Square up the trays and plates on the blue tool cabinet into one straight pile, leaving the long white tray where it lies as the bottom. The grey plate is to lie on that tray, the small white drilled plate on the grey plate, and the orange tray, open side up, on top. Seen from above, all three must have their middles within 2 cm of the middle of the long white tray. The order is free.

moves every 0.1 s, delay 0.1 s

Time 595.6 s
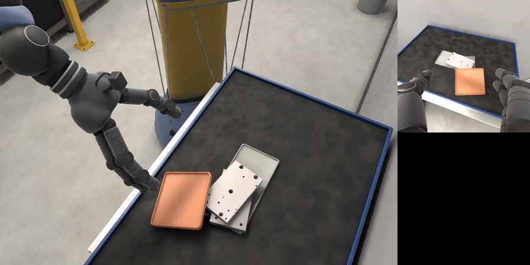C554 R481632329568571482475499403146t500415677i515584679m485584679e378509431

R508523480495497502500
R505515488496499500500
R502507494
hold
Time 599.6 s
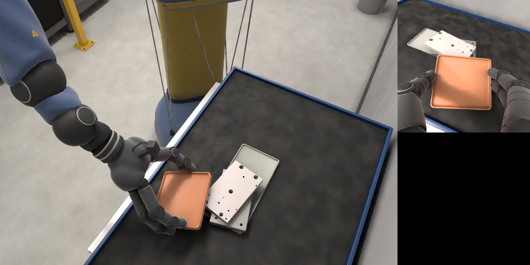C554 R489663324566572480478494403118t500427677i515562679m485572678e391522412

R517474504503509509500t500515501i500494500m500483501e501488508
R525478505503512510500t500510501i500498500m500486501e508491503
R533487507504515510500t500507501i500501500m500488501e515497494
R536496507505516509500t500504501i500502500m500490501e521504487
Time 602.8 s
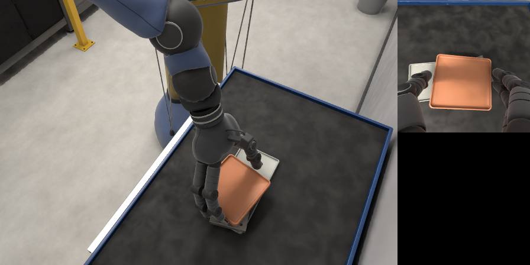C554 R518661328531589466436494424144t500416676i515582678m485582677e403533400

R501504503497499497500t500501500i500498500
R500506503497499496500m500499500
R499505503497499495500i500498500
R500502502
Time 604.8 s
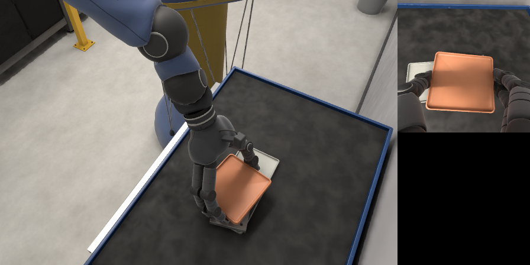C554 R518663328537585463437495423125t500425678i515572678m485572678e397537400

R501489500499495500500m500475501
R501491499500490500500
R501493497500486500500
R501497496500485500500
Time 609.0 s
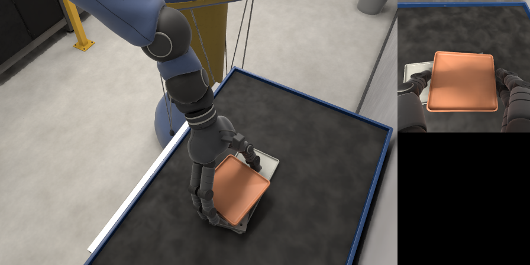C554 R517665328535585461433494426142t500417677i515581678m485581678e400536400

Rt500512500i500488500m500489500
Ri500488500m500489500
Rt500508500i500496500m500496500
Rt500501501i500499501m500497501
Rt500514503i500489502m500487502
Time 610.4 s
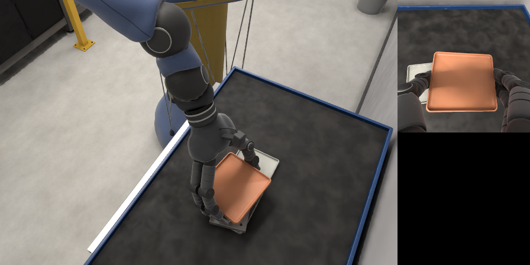C554 R517662328537585462435494424125t500425677i515571679m485574678e399534401

R501493496499487500500e490508500
R501496496499484500500
R501498496500483500500
R502498496500484500500
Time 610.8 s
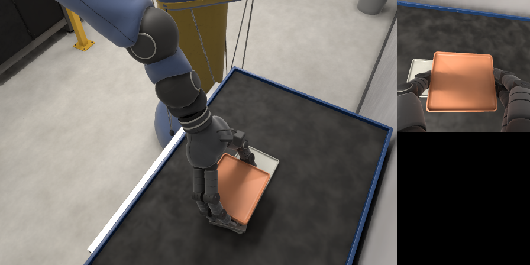C554 R518661326544585471454493412125t500425677i515571679m485574678e396536402

R502499496500486500500
R501500498500489499500
R500500499500494499500
R500498501500498500500
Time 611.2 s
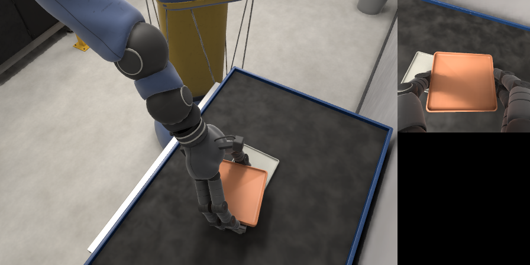C554 R518662325549585478469494405125t500425677i515571679m485574678e396537401

hold
hold
hold
hold
R501501501
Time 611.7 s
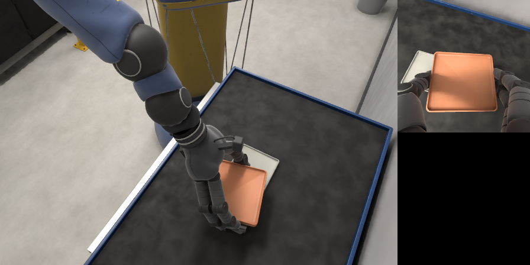C554 R518662325548585478469494405125t500425677i515571679m485574678e396537401

R501505501
R500506501500501500500e499511496
R500503501
R500500502
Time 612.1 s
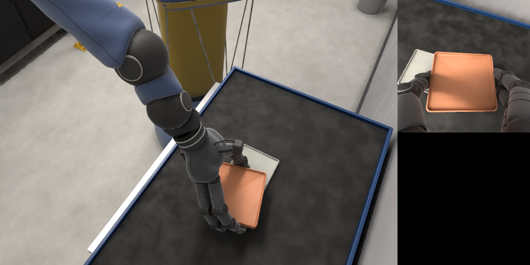C554 R518665324548585478468494405125t500425677i515571679m485574678e396539400

hold
hold
hold
R501499501t500516502i500487501m500486502
R501498501t500501500i500500501m500500501
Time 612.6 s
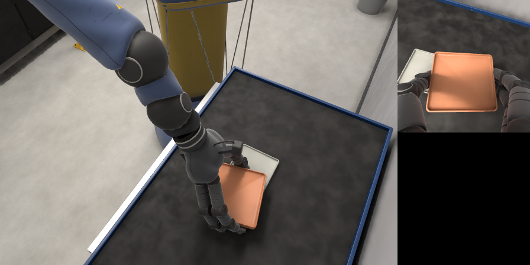C554 R518665325548585478468494406125t500425677i515572679m485574678e396539400

Rt500499500i500502500m500502500
Rt500498500i500502500m500502500
Rt500497500i500503500m500503500
R500499502500499500500t500494500i500507500m500506500
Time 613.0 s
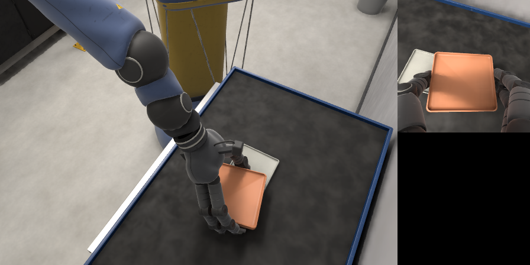C554 R519665325548585478468494406132t500422677i515575679m485577678e396539400

R500502501500497499500m500504500
R501504500501496497500
R501505501501495497500e502504497
R501504501501496497500e508495498
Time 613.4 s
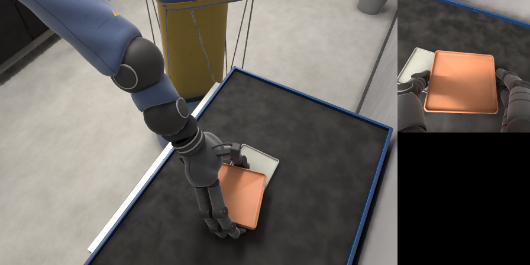C554 R518667324552584482473496404142t500417677i515581679m485581678e396540400

R502500501500497498500e507496499
R501499502
R500498502500500500500
hold
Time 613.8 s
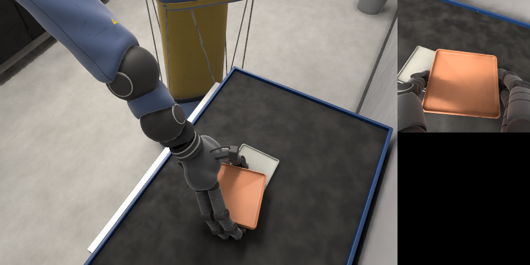C554 R519667325553583484475497403142t500417677i515581679m485581678e398538400

Rt500505500i500497500m500496500
Rt500512500i500489500m500489500
Rm500489500
Rt500508500i500502500m500496500
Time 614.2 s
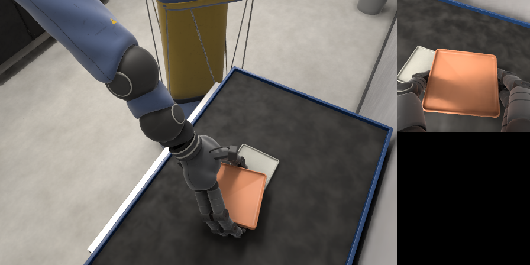C554 R519668325553583484475497403129t500424676i515575678m485574678e398539400

Rt500506503i500494502m500494502
Rt500518504i500483503m500484503
Rt500528503i500474503m500475503
R501496501t500529502i500476502
R501494501t500531500i500475501m500475501
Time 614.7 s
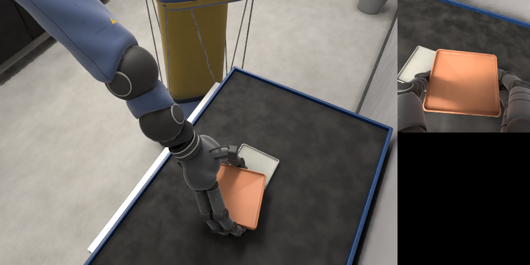C554 R519667325554583484475497403127t500425678i515575679m485573679e398538400

R501490501t500531501
R501487501
hold
R500492502
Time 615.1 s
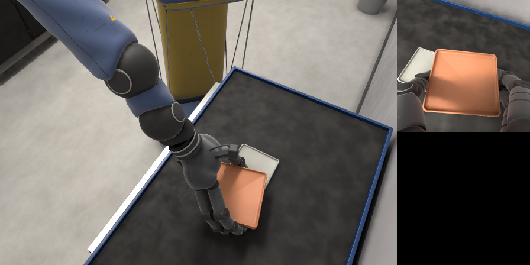C554 R519665324553583484475497403126t500425678i515574679m485573679e398537401

hold
hold
R504496508499504500500
R508495514499509500500
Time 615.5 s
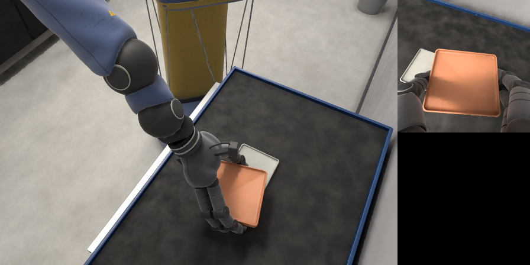C554 R519664325553583483474497403126t500425678i515574679m485573679e397536401

R510495520499512501500
R511497521499513501500
R511499519499513501500e506500497
R509502516499511501500e507503495
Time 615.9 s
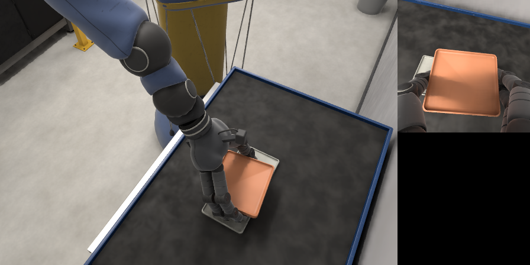C554 R523664332549583472457495410126t500425678i515574679m485573679e399534402

R505503510e506503496
R502503504
R500502502500500500500
R500500502
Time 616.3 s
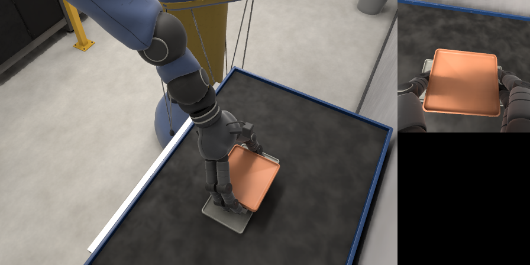C554 R525667335546583468451494413126t500425678i515574679m485573679e401534400

hold
R501498502
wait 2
R501500501t500515502i500488502m500488502
R501499501t500499500i500500501m500500501
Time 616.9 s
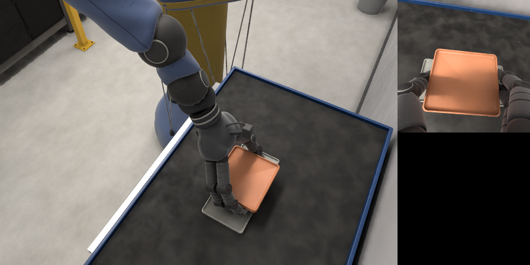C554 R525667335546583468451494413127t500425678i515574678m485573679e401534400

Rt500499500i500501500m500501500
Rt500498500i500502500m500502500
Rt500497500i500504500m500503500
R500497501t500493500i500508500m500508500
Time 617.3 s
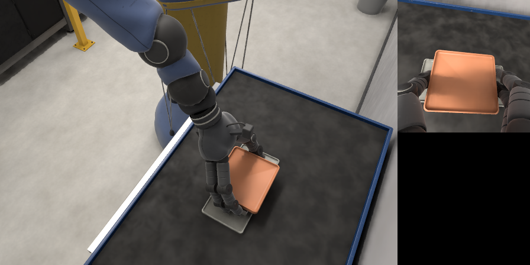C554 R525667335546583468451494413133t500422677i515578679m485576679e401534400

R500490502t500490499i500507500m500509500
R500482502t500493499
R499471503t500497500i500502500
R498463505500501500500e490485512
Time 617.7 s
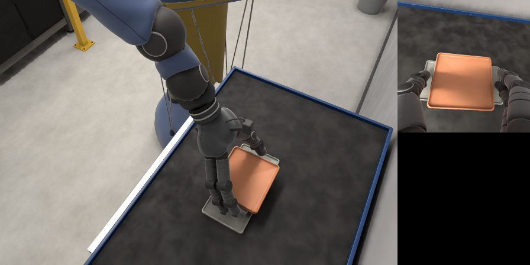C554 R524660335546583468451494413151t500412677i515585679m485585678e400530403

R497459512501506498500t500501500e486484515
R495460517501510497500e485484517
R494464520501512497500e485485517
R495470520502512497500
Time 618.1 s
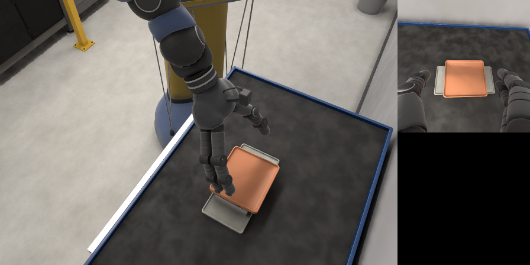C554 R522644341545581463440497420150t500413677i515586678m485585679e393522411

R497478515501509498500
R499487510501505499500
R500493505
R500497502500501500500
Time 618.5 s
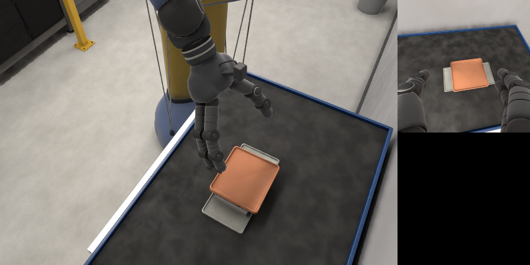C554 R520637345544581460433500426150t500413677i515586678m485585679e391518415

hold
hold
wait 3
R502498502
hold
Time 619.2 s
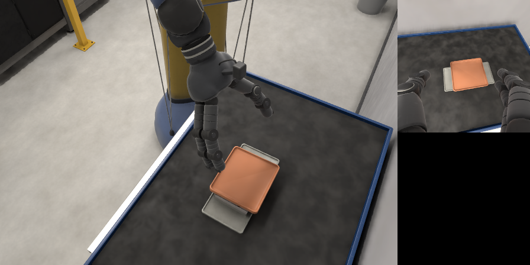C554 R520637345543581460432500426150t500413677i515586678m485585679e391518415

hold
hold
R501499501
hold
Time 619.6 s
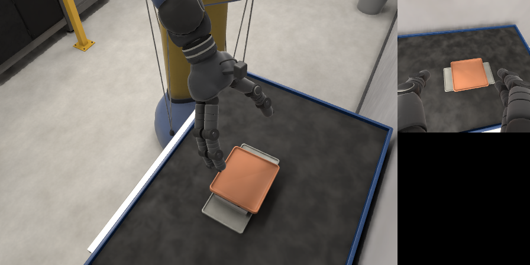C554 R520637345543581460432500426150t500413677i515586678m485585679e391518415

hold
hold
hold
hold
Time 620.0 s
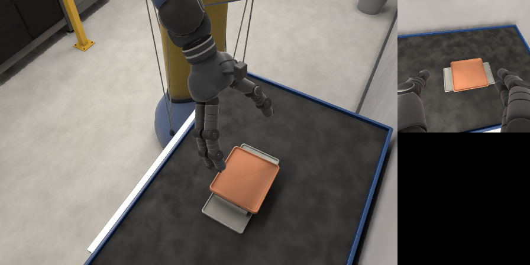C554 R520637345543581460432500426150t500413677i515586678m485585679e391518415

done
